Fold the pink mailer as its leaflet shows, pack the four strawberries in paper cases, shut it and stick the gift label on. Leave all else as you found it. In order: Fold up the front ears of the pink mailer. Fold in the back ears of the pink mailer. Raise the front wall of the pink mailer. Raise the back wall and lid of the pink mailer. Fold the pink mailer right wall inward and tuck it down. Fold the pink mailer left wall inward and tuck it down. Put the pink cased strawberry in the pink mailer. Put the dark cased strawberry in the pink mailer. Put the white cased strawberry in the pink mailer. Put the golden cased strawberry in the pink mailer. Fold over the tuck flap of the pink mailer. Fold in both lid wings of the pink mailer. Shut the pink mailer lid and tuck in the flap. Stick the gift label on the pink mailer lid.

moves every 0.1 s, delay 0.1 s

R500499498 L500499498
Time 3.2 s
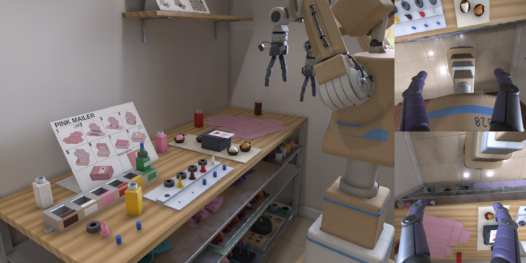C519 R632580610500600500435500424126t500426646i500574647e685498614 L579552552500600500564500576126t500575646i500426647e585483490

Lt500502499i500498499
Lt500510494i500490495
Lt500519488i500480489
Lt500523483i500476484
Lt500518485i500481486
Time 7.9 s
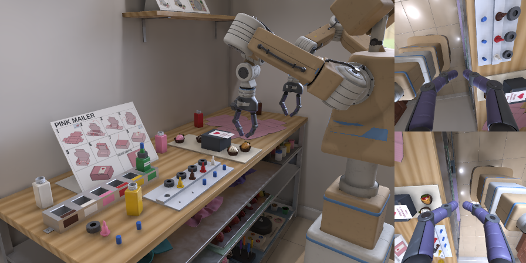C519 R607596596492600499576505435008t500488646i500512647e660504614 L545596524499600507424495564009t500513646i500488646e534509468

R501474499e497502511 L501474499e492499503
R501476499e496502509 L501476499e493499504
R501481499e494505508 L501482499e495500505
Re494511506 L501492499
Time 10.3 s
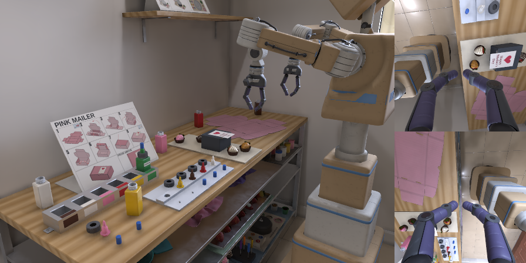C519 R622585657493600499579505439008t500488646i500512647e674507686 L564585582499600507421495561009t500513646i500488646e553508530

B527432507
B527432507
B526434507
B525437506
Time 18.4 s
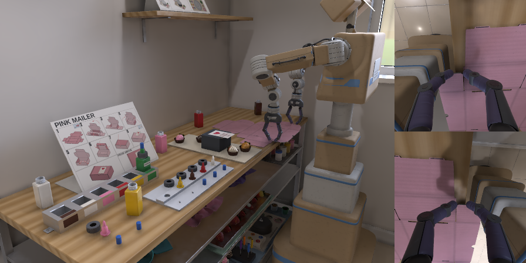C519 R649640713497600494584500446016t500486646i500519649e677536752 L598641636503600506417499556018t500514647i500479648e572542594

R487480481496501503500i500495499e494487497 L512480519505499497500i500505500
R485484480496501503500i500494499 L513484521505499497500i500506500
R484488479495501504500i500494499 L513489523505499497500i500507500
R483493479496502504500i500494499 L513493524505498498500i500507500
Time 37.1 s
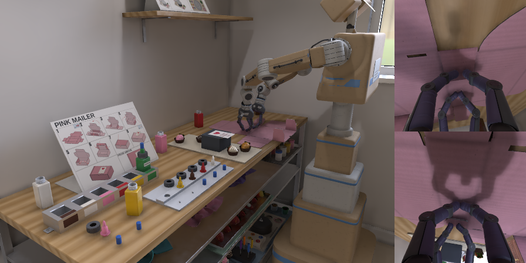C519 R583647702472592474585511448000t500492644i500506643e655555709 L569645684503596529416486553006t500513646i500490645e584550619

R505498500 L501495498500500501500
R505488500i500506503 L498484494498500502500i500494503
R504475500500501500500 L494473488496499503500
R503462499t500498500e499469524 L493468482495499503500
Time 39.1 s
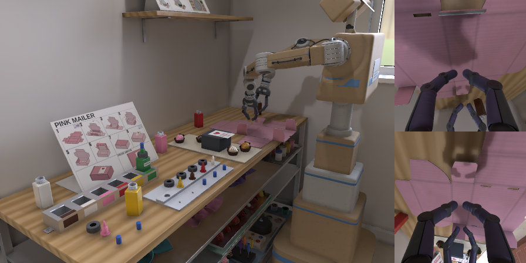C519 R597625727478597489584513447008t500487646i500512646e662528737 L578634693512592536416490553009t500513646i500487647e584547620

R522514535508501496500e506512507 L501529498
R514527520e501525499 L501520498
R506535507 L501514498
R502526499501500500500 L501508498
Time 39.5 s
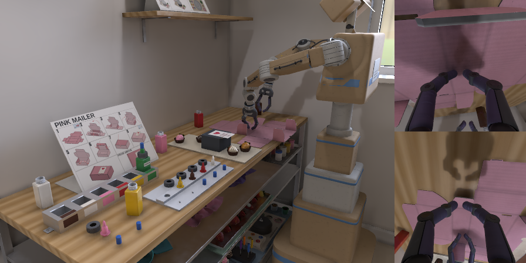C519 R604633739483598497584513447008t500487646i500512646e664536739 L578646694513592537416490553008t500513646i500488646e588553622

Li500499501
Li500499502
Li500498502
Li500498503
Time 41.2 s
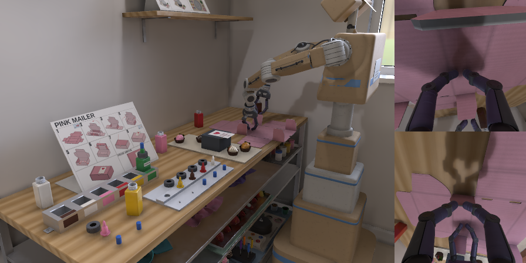C519 R595630726478597492584515447007t500488646i500512646e659536731 L578646693513592537416490553007t500513646i500489646e589553623

R490520480497499502500i500501501
R490517482496500503500t500500499
R492519484496500503500 Li500493504
R493521487496499503500
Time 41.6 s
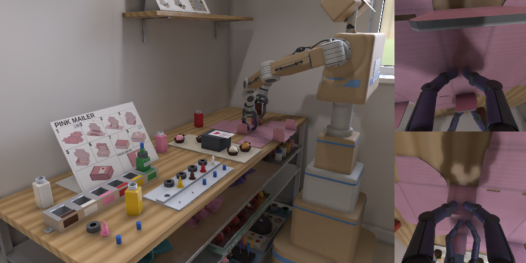C519 R590638718476596487584513447009t500487646i500512647e656545723 L578646694513592537416490553007t500513646i500488646e588553623

R494521489497499503500i500501500
R497513493498500502500 Li500492504
hold
hold
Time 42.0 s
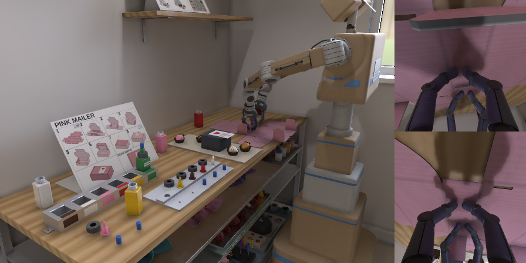C519 R588645714474595483584514447006t500487646i500510645e656551718 L578646694513592537416490553007t500513646i500488647e588553623

R501500499i500504502 L500504498
R503490503502500499500 L501495499
R507477508503501498500 L501483499i500491503
R512468514505501497500i500504502 L502469499
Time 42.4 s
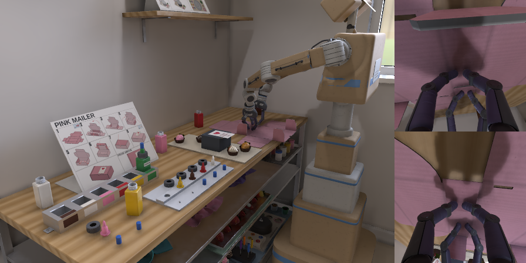C519 R588643715475596485584514447009t500487646i500513647e656547722 L578645694512592537416490553012t500513646i500484649e587551622

R517467513505501497500i500502501 L503458498i500502498
R520465506504500497500i500499500 L503455498i500506497
R520465500503500498500i500498499 L502458499i500506498
R513476498 L502473499i500504499
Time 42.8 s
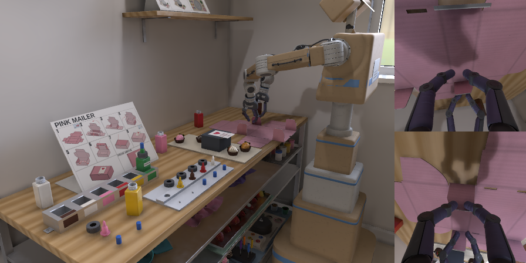C519 R594629720478597491584514447010t500487646i500514647e660534733 L578629694512592537416489553011t500513646i500485648e580541617

R506490499 L501488499
R502498499500500499500 L501498499
hold
hold
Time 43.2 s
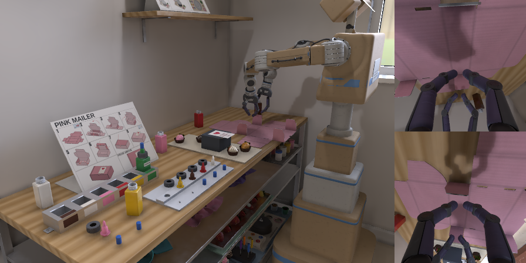C519 R596625719479597492584514447009t500487646i500513647e660532734 L578624694512592537416490553009t500513646i500487647e580540617

hold
R502499499 L502499498
R503499499
hold
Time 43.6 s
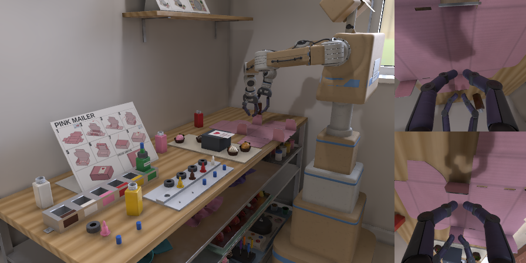C519 R596625719479597492584514447009t500487646i500513647e660532734 L578624693512592537416490553009t500513646i500487647e580540617

hold
hold
R516498483500500501500 L508500494499500499500
R531496467501500502500 L515501489498500498500
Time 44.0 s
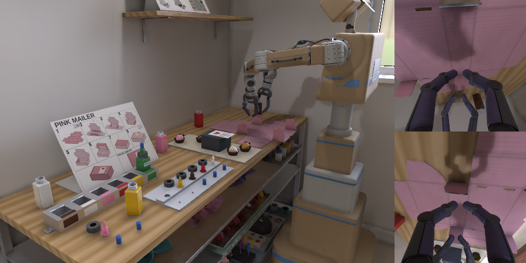C519 R597625719479597492584514447009t500487646i500513647e661532736 L579624693512592537416490553009t500513646i500487647e580540616

R538495460501500503500 L518502486498500498500
R538495459500500503500e507496509 L518502486498500498500
R537497459500499503500 L517502487499500498500
R538500459501499503500 L517502487499500497500
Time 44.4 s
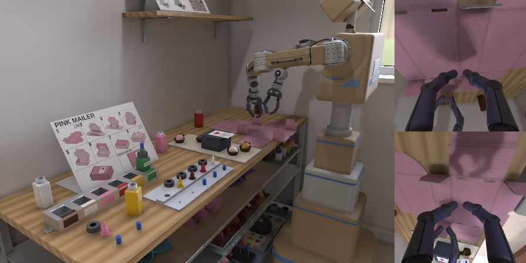C519 R612624703474596493583518447009t500487646i500513647e665530740 L586626688515593534416494553009t500513646i500487647e578541612

R539507461501499503500 L517503487498500497500
R539515465502500504500 L517502487498500498500
R539523469503500505500 L518502487498500498500
R536526473503500505500 L517502488498500498500
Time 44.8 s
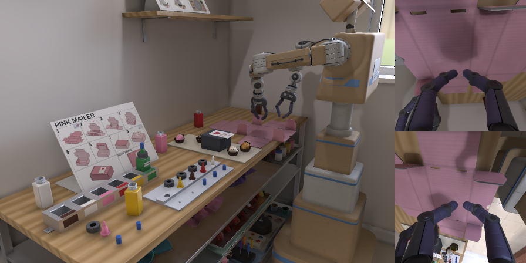C519 R628628688468595495582525448009t500487646i500513647e662537735 L592627683518593533415497553009t500513646i500487647e577543609

R522517484502500503500 L510501492499500498500
R509505494
hold
hold
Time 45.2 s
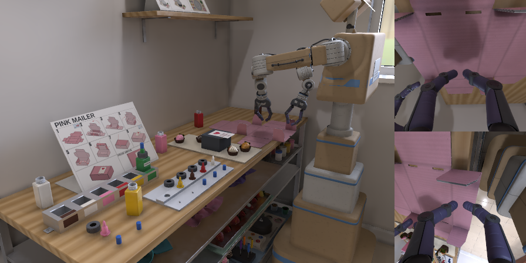C519 R635634682465594498581529449009t500487646i500513647e660542731 L596628680520593532415500553009t500513646i500487647e576543608

hold
R501499500
R501505500t500488500i500512500 L505504503t500512500i500489500
R501514500t500476500i500524500 L511514509501500499500t500523500i500477500
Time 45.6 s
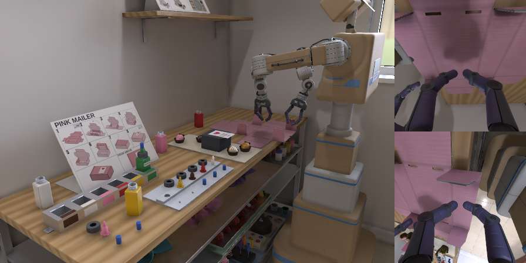C519 R635635682465594498581529449013t500485646i500515647e660543731 L596629681520593532415500553013t500515646i500486647e577544609

R501521500t500472500i500528500 L516522514502500499500t500528500i500471500
R501523500e505516500 L517524515503500499500
R501523500e505515500 L517524514i500488499
R500521500e505514501 L515523513502500499500
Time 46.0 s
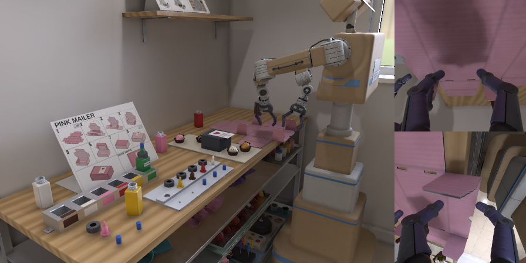C519 R635645682465594498581529449067t500457646i500541647e662550731 L603639687522592534415500553067t500542646i500459647e582551614

R497514502e504509502 L511518510
R495506504e503503503 L507514506
R493499505e501496504 L504510503
R492498505 L503510502
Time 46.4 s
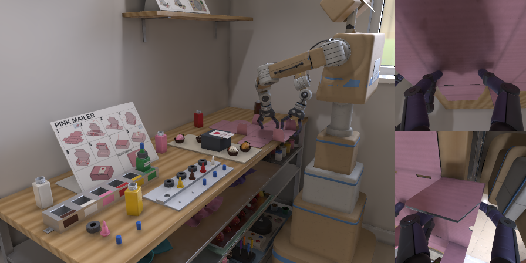C519 R633649684465594498581529449069t500457646i500542647e663552732 L605646691522591535415500553069t500543646i500457647e586556618

R493494504 L503508501
R496486502499500499500 L502506500t500501500
R497481502498500497500 L502506500500500500500i500501501
R495479504498500497500i500496500
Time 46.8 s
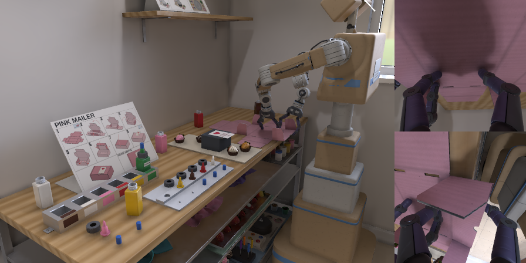C519 R631645685467594497582527449073t500457646i500547647e663548733 L606646691522591536415500553070t500543646i500456646e586556618

R493479505497500496500
R491479506496500495500i500493499 Lt500502501
R488481507496500494500 Li500502502
R486484509496500494500i500492499
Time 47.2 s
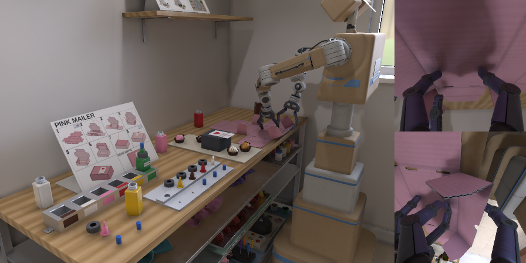C519 R627638687473596492583519448073t500457646i500546646e663542736 L606646691522591536415500553070t500543646i500456646e586557618

R484486510496501494500i500492500
R483489511496501495500i500491500 Li500502502
R483492511497500495500
R482494512497500496500i500490500 Lt500502501
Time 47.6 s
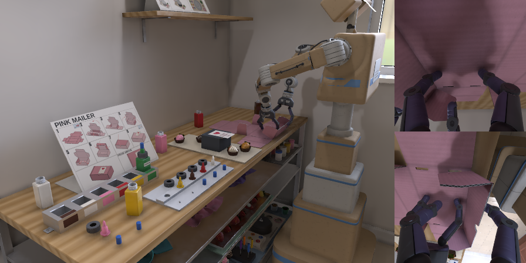C519 R621634691481597488584510447073t500457646i500547646e663538737 L606646691523591536415500553070t500543646i500457646e586556618

R485496510498500497500i500489500
hold
Ri500488499 Lt500503500
hold
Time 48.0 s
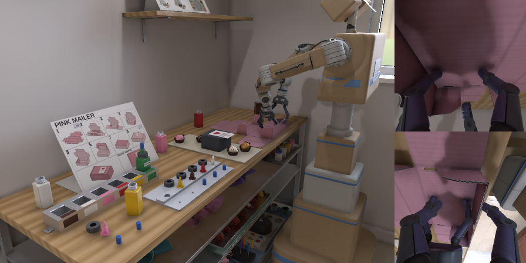C519 R617634693484598486585506447070t500457646i500544647e662538736 L606646691523591536415500553069t500543646i500457647e586556618

R504495499501502501500
R511489496502503502500
R514479498502506501500
R511469504502511499500i500493500
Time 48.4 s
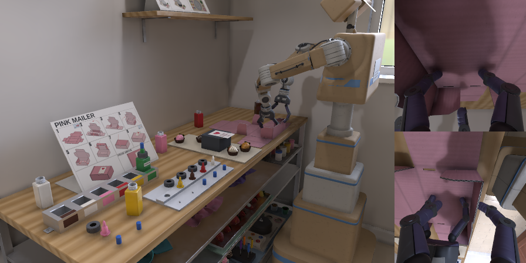C519 R621630692482598488582509444066t500457646i500539646e663535738 L606646691523591535415501553070t500543646i500457647e586556618

R505470508501511498500i500495500e501478503
R503483505i500503500
R502495501i500507500
R502499500500500500500i500508500
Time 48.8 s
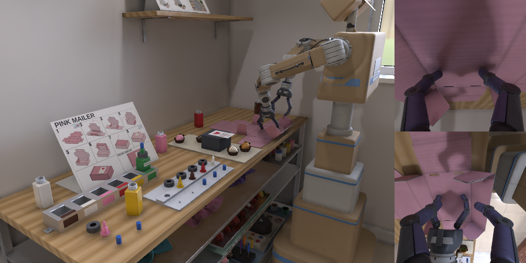C519 R622622694482598491577508436064t500457646i500538646e664529739 L606646691523591535415501553070t500544646i500457647e587556618

hold
hold
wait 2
R500499500 Li500500501
hold
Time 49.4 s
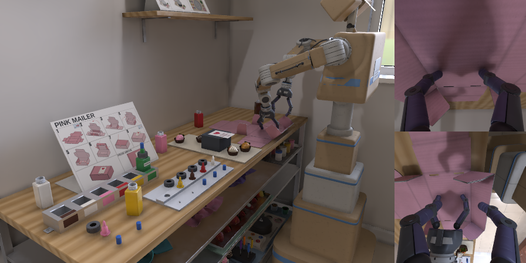C519 R622622694482598491577508436069t500457646i500543646e664529739 L606646691523591535415501553070t500544646i500457647e587556618

hold
hold
R498498505500508500500t500512500i500488500
R496498509500516500500
R495497511499519501500t500512500i500488500 Lt500501501
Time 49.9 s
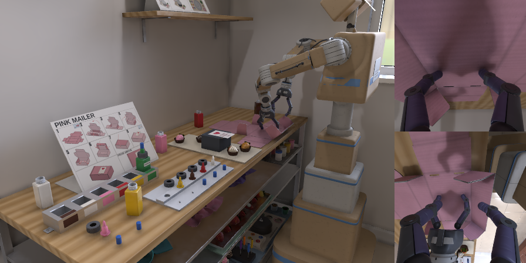C519 R621622696482598492572508431058t500463646i500538646e664530739 L606646691523591535415501553070t500544646i500457646e587556618

R494497511499519501500t500511500i500489500
R494497511500519501500t500504499i500495499
R494498510500519500500t500514496i500479494
R494498510499519501500t500501500i500498500
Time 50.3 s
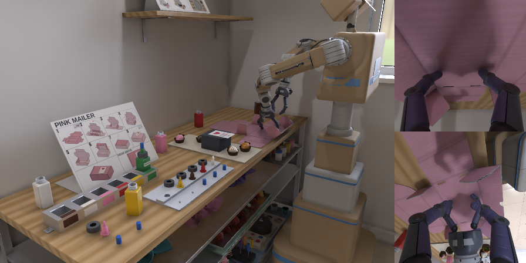C519 R618621700479598497550508414036t500474645i500526646e664531739 L606646691523591536415500553070t500543646i500457646e587556618

R494497510499519501500t500512497i500485496
R494497511500519501500t500496502i500505503 Lt500502500
R494498511500519500500t500506499i500490498
R494498510500519500500t500494502i500508503
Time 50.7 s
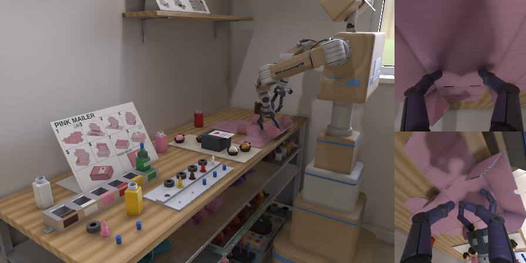C519 R615621705478598502525507403020t500481644i500517644e664531739 L606646691523591536415500553070t500543646i500457646e587556618

R494498510499519501500 Li500500502
R493498510500519501500
R493500510500519501500
R489502512499519501500
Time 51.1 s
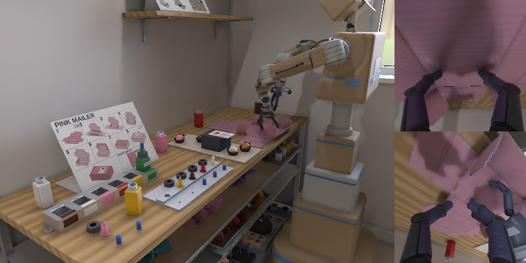C519 R612620709479597507497507400029t500477646i500522646e663533737 L606646691523591535415501553070t500544646i500457647e587556618

R485504515499519502500
R480506517499518502500 Li500499501
R477509518498518503500
R475512519498519503500
